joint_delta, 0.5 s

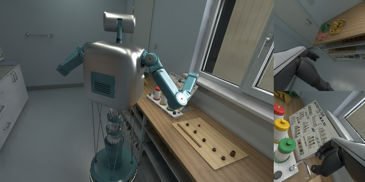R joints -23 42 42 119 55 -76 -2, 326 -507 226, 0 0 -100, 100 -10 0, 28, tips 15 25 124, 24 69 125, 6 69 125. L joints -22 47 46 124 62 -83 1, 329 482 281, 0 0 -100, -100 0 0, 96, tips 15 12 123, 21 -106 124, 4 -106 125. Torso joints 429. Base. Camera -847 -486 741, 85 31 -43, 38 -92 8

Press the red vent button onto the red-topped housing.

R467456568328502592395501t500500501i500500500m500500500 L500501499500500500501500
